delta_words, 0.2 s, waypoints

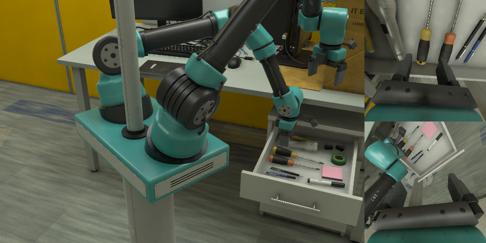R 475 557 1277, 0 100 0, 60 0 -80, 94. L 412 906 1432, -1 100 0, -46 -1 -89, 56. Camera 990, -1 49 87, 100 2 0

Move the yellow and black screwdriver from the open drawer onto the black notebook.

L right 5 down 27 away 4 tipaway 0
